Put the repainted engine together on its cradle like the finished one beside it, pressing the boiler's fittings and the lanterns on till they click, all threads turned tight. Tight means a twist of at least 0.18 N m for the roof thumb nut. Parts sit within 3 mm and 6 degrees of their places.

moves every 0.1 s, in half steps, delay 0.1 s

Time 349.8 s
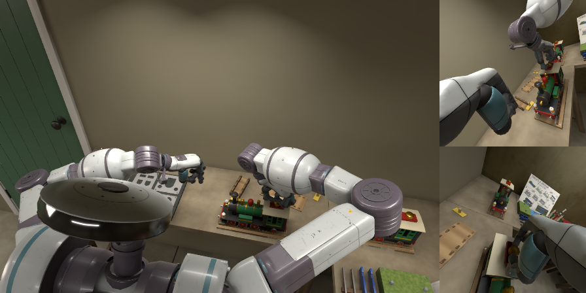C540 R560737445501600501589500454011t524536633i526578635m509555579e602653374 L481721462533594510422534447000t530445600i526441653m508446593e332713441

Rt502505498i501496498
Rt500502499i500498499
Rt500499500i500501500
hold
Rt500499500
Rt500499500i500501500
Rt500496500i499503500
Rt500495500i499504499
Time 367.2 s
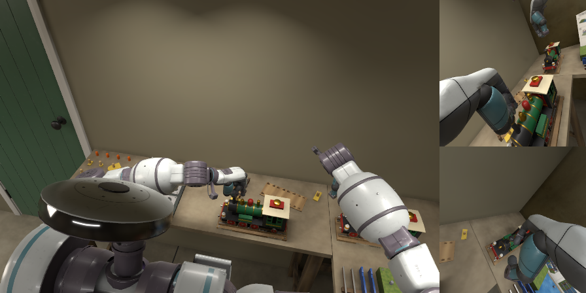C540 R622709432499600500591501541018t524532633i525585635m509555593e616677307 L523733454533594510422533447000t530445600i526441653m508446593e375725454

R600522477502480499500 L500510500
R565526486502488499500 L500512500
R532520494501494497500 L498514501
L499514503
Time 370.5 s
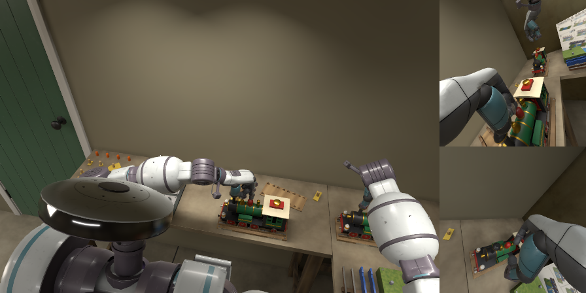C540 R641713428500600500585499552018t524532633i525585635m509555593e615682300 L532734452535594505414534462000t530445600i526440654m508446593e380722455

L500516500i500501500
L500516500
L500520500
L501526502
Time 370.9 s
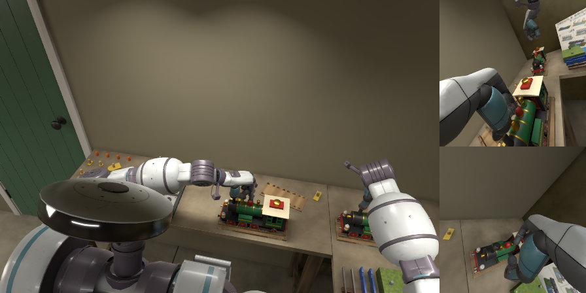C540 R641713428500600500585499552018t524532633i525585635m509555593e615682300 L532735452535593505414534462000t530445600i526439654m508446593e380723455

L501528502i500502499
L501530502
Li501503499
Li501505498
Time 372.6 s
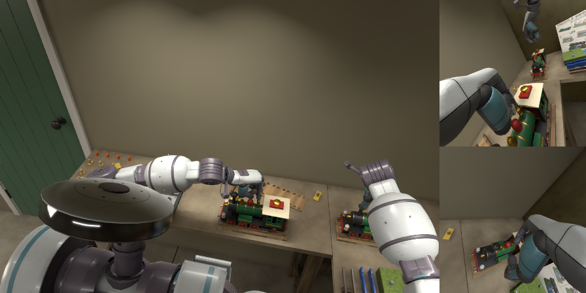C540 R641714428500600500585500552018t524532633i525585635m509555593e615682300 L540732451534594504414533462000t529446600i526441653m508446593e389721456

L498512501
L500514500
L500514500
L500518500
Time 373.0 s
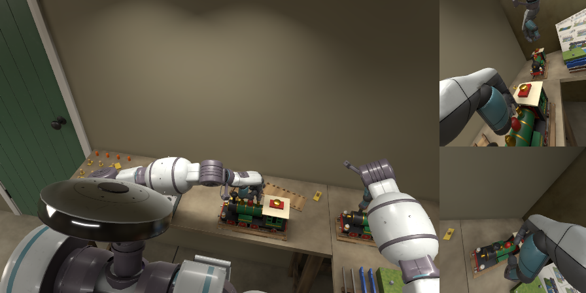C540 R641713428500600500585499552018t524532633i525585635m509555593e615682300 L540734451535594505414534462000t529446600i526441653m508446593e388723456

L500522500
L501526502i500498501
L503530501
L503532503
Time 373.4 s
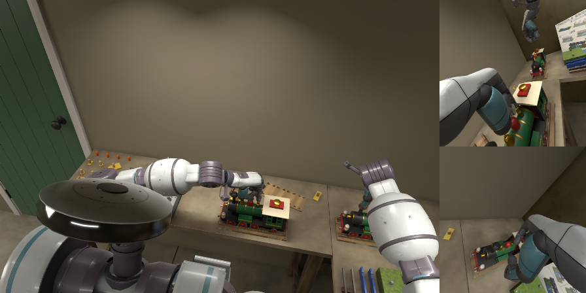C540 R640713428500600501585499552018t524532633i525585635m509555593e615682300 L539734450536593505414535462000t529446600i526440654m508446593e388724455

Li500501500
hold
hold
L503520503e500498500
L503508501i500502499e501490504
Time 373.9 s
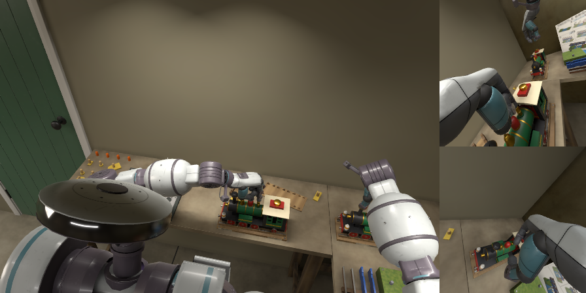C540 R640713428500600501585499552018t524532633i525585635m509555593e615682300 L539734450536593505414535462000t530445600i526439654m508446593e388724455

L503496501i500503499
L503484503499502503500
L506472511497514508500i500503499
L508466522492528514500i500501500
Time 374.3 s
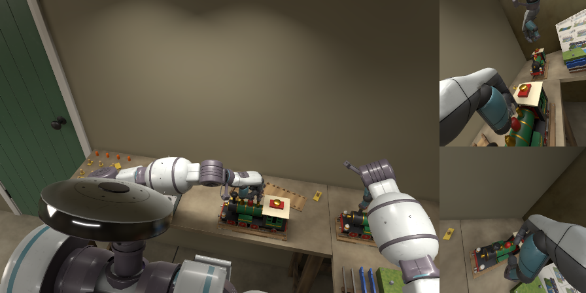C540 R641714428500600500585500552018t524532633i525585635m509555593e615682300 L540732451534594504413533463000t530445600i526441653m508446593e389719457

L516474541487542518500e533438520
L520488554484550519500i500499500e552458513
L524506559479556519500e574478504
L524518557477560517500
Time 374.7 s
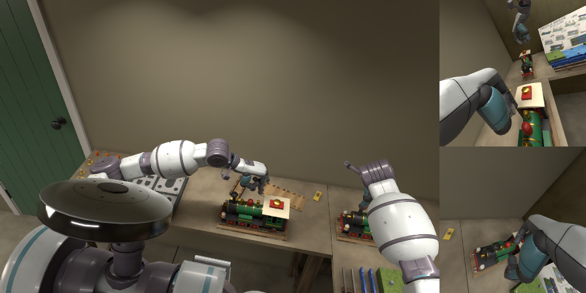C540 R641713428501600500585499552018t524532633i525585635m509555593e615682300 L542729458520597487402519489000t529446600i526440654m508446593e398709460

L520536546473560512500i500499500
L516550532471558509500
L511562517474546505500
L505568509482534503500
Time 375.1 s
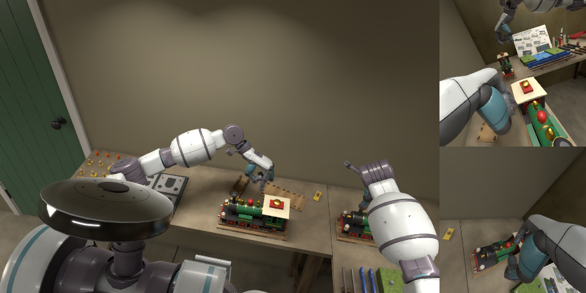C540 R641714428500600500585499552018t524532633i525585635m509555593e615682300 L545737466502593464404512526000t529446600i526440654m508446593e420712456

L501584504490520502500e544528481
L500596500e522534483
L500590500e507536485
L500566500e502528489
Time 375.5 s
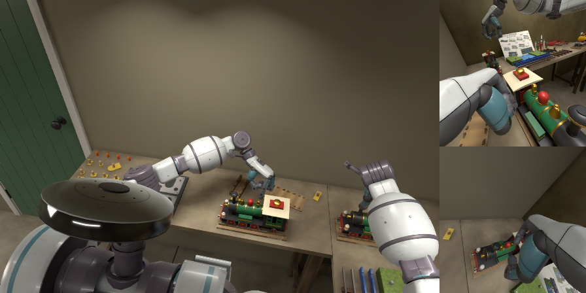C540 R641713428500600500585499552018t524532633i525585635m509555593e615682300 L546754466496590457408514537000t529446600i526440654m508446593e426719452

L498540501
L500520500
L501506502
hold
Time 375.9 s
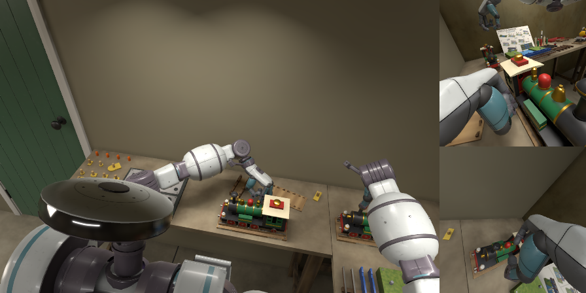C540 R641713428500600500585499552018t524532633i525585635m509555593e615682300 L546761467496591458408513537000t529446600i526440654m508446593e427722451

hold
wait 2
L498500494
L496500491
L496502491
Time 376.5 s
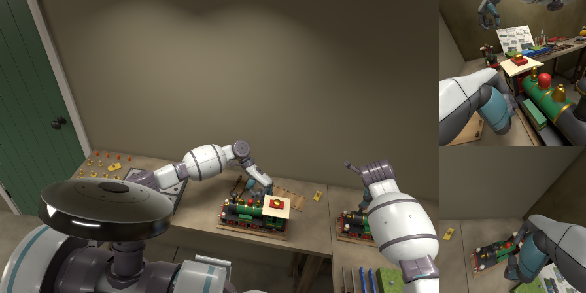C540 R641714428500600500585500552018t524532633i525585635m509555593e615682300 L545761466496591458408513537000t529446600i526440654m508446593e426722452

L497502493
hold
hold
hold
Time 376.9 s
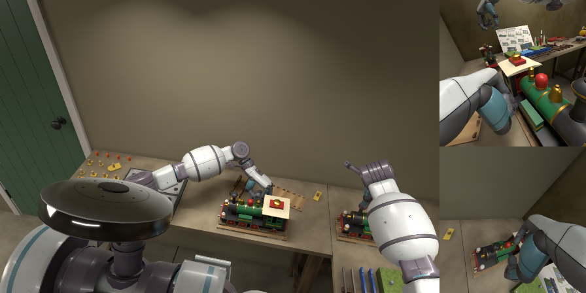C540 R641713428500600500585499552018t524532633i525585635m509555593e615682300 L545762465497591458408513537000t529446600i526440654m508446593e425723452

hold
Li499498501
hold
hold
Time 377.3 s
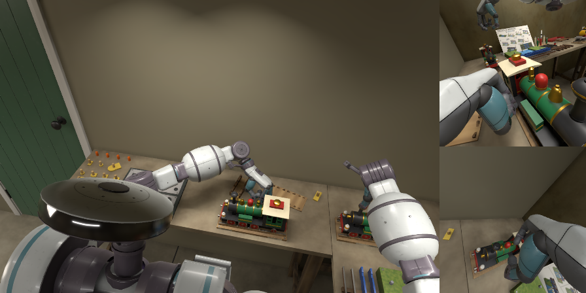C540 R641713428500600500585499552018t524532633i525585635m509555593e615682300 L545762465497591458408513537000t529446600i526440654m508446593e425723451

Li500499500
Li499500500
L501500497
L500498496501500502500
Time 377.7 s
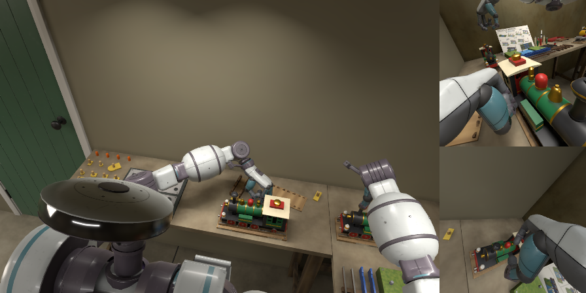C540 R641714428500600500585499552018t524532633i525585635m509555593e615682300 L545762465497591458408513537000t529446600i526440654m508446593e425723451

Li500501500
hold
hold
L499500498
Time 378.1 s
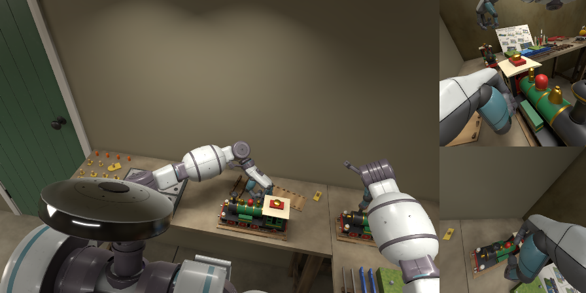C540 R641714428500600500585500552018t524532633i525585635m509555593e615682300 L545761465496591458408512537000t530445600i526441654m508446593e425722452

Li500501500
hold
hold
Li500501500
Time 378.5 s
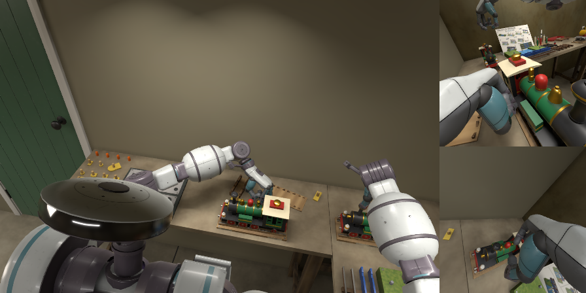C540 R641714428500600500585499552018t524532633i525585635m509555593e615682300 L545761465496591458408513537000t529446600i526440654m508446593e425723452

hold
hold
hold
hold
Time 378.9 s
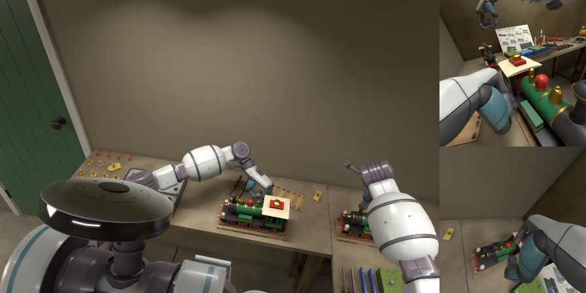C540 R641714428500600500585499552018t524532633i525585635m509555593e615682300 L545761465496591458408513537000t530445600i526441653m508446593e425723452

L501500497
Li500501500
hold
L499500498
hold
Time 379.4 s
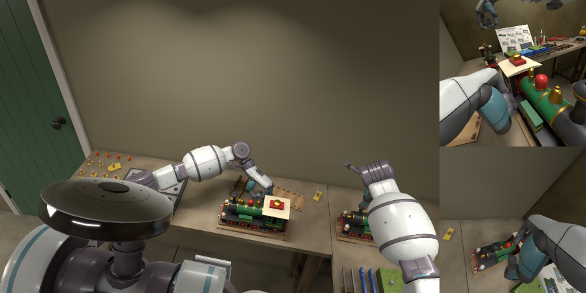C540 R641714428500600500585500552018t524532633i525585635m509555593e615682300 L545762464496591458408513537000t529446600i526441654m508446593e425723452

hold
L501500508i499500500
L503500514
L502500512
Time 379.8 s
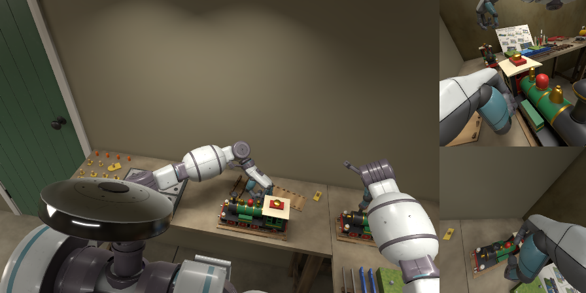C540 R641713428500600500585499552018t524532633i525585635m509555593e615682300 L545761466496591458408513537000t529446600i526440654m508446593e426722451

R500500500 Li500501500
hold
hold
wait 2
L498476501
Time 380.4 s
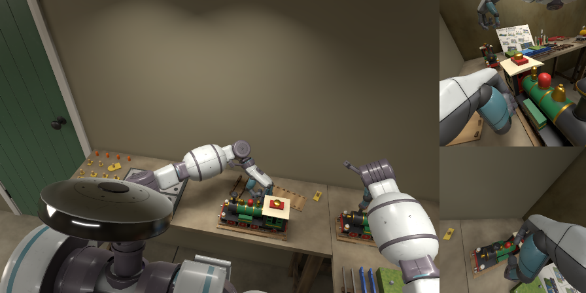C540 R641713428500600500585499552018t524532633i525585635m509555593e615682300 L545762466496591458408513537000t530445600i526441654m508446593e426722451

L490450502504496500500
L470420501510492503500e446464527
L444408500514490503500e419456535
L415404502516488503500e391456535
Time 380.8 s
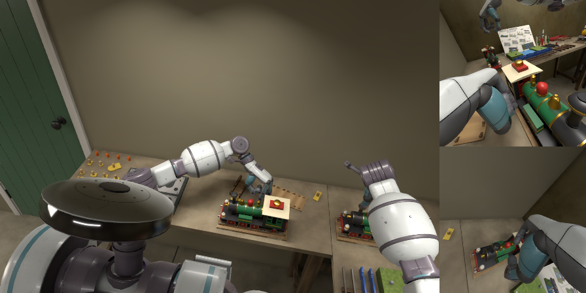C540 R641714428500600500585500552018t524532633i525585635m509555593e615682300 L542750467496593463406510534000t530445600i526441654m508446593e417716456

L394416503518486502500e372464529
L379432503518484504500e360468521
L375444502520484503500e356468509
L370450502520482501500e354468499
